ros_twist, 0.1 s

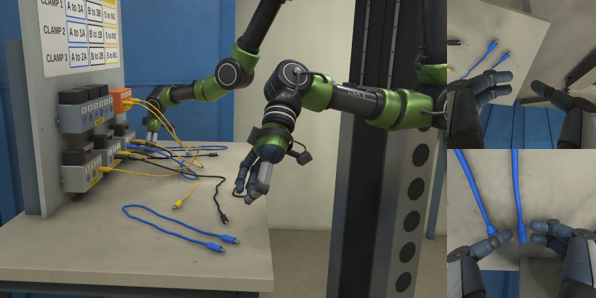R 376 -722 3, 19 -6 -98, 29 96 0, 25, tips 0 -22 129, 12 20 131, -12 20 130. L 430 188 133, 37 -13 -92, 34 94 0, 26, tips 0 22 129, 12 -21 131, -12 -21 130. Base. Camera 764 797 405, -41 -88 -25, -91 43 1

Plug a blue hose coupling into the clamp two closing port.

right_twist: {linear: {x: -0.005, y: 0.004, z: -0.011}, angular: {x: 0.00, y: 0.00, z: 0.00}}
right_gripper: {position: 0.015}
right_thumb: {thumb_x: 0.000, thumb_y: 0.000, thumb_z: 0.000}
right_index: {index_x: 0.000, index_y: 0.000, index_z: 0.000}
right_middle: {middle_x: 0.000, middle_y: 0.000, middle_z: 0.000}
left_twist: {linear: {x: 0.000, y: 0.000, z: 0.000}, angular: {x: 0.00, y: 0.00, z: 0.00}}
left_gripper: {position: 0.026}
left_thumb: {thumb_x: 0.000, thumb_y: 0.000, thumb_z: 0.000}
left_index: {index_x: 0.000, index_y: 0.000, index_z: 0.000}
left_middle: {middle_x: 0.000, middle_y: 0.000, middle_z: 0.000}
cmd_vel: {linear: {x: 0.000, y: 0.000}, angular: {z: 0.00}}
